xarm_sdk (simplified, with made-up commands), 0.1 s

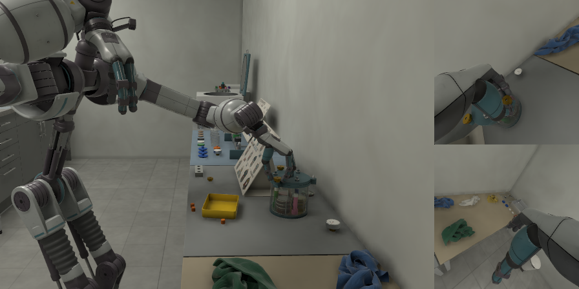R 459 -386 1299, -1 0 -100, 75 -67 -1, 119, tips 21 -14 152, 30 130 154, 6 130 155. L 763 175 967, 0 -2 -100, -99 -16 0, 27, tips 23 -35 153, 33 -81 154, 9 -83 154. Base. Camera 953 -1176 1417, -29 93 -24, 95 30 1
right.set_servo_cartesian([459.3, -386.1, 1298.7, -179.6, 0.0, 48.3])
right.set_gripper_position(850)
right.move_thumb(21.3, -13.6, 151.9)
right.move_index(29.9, 129.6, 153.6)
right.move_middle(5.8, 130.3, 154.5)
left.set_servo_cartesian([763.4, 175.3, 966.5, 179.9, -1.1, -80.8])
left.set_gripper_position(191)
left.move_thumb(22.6, -34.8, 152.7)
left.move_index(33.3, -81.0, 154.1)
left.move_middle(9.0, -82.8, 154.2)
base.move(0.0, 0.0, 0.0)

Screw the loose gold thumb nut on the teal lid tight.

right.set_servo_cartesian([459.9, -386.4, 1298.1, -179.5, 0.0, 48.3])
right.move_thumb(21.2, -13.5, 151.9)
right.move_index(30.0, 129.5, 153.6)
right.move_middle(5.7, 130.2, 154.5)
left.set_servo_cartesian([764.9, 173.8, 965.5, 180.0, -0.6, -51.3])
left.set_gripper_position(195)
left.move_thumb(21.6, -34.0, 152.7)
left.move_index(33.3, -81.2, 154.1)
left.move_middle(9.0, -81.8, 154.2)
